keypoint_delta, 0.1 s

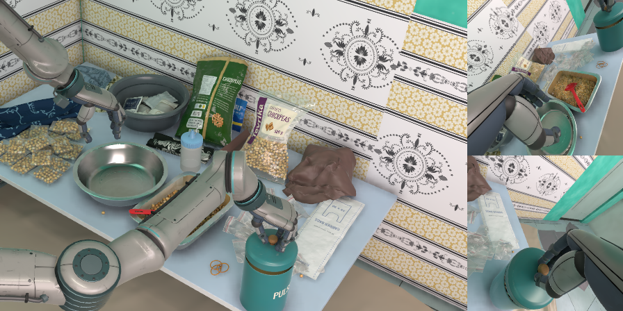R 162 905 932, 2 100 2, 99 -2 12, 12, tips 15 32 122, 22 60 122, 3 59 123, -12 54 119, -27 57 107. L -220 829 1146, 0 100 0, -91 0 -41, 48, tips 15 -16 122, 21 -79 123, 4 -79 123, -13 -79 119, -27 -81 107. Camera 1095, 5 60 80, 100 -9 0

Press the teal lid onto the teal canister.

R500508500512500502488501499t502519493i499491497m501494498r500500500l500500500 L500500500496500498504500501t500500500i500500500m500499500r500500500l500500500
